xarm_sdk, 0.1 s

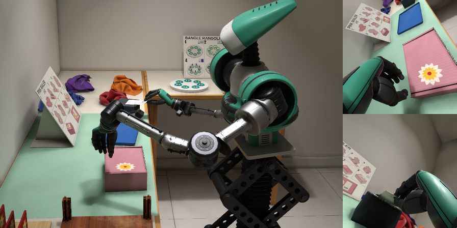R 339 -689 895, 88 -33 -34, 31 -12 94, 0, tips 15 41 124, 22 51 125, 4 52 126, -12 47 121, -28 49 109. L 567 60 957, 0 0 -100, -22 98 0, 22, tips 15 -28 124, 21 -66 125, 4 -65 125, -12 -66 122, -27 -68 109. Base. Camera 626 1631 1688, -17 -92 -35, -99 17 3
right.set_servo_cartesian([338.6, -689.2, 894.7, 109.6, -0.3, 69.1])
right.set_gripper_position(0)
right.move_thumb(15.0, 41.0, 123.9)
right.move_index(21.9, 51.0, 125.4)
right.move_middle(4.4, 51.8, 125.9)
right.move_ring(-12.2, 47.1, 120.6)
right.move_little(-27.9, 48.5, 109.4)
left.set_servo_cartesian([567.4, 60.4, 956.8, -179.9, 0.1, -167.3])
left.set_gripper_position(198)
left.move_thumb(14.7, -28.0, 124.3)
left.move_index(20.6, -65.5, 125.0)
left.move_middle(4.2, -65.3, 125.5)
left.move_ring(-12.3, -65.9, 121.7)
left.move_little(-27.4, -67.9, 109.1)
base.move(0.0, 0.0, 0.0)

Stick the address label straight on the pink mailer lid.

right.set_servo_cartesian([324.9, -683.1, 918.5, 109.5, -0.4, 69.2])
right.move_thumb(17.0, 56.7, 117.7)
right.move_index(20.4, 41.3, 121.3)
right.move_middle(4.4, 45.8, 122.9)
right.move_ring(-12.6, 48.1, 120.5)
right.move_little(-27.9, 49.2, 109.4)
left.set_servo_cartesian([567.2, 60.6, 957.2, -179.8, 0.1, -167.3])
left.set_gripper_position(200)
left.move_thumb(14.3, -27.4, 124.3)
left.move_index(20.6, -65.9, 125.0)
left.move_ring(-12.3, -65.5, 120.9)
left.move_little(-27.5, -67.1, 109.1)
base.move(-0.5, 0.2, 0.0)
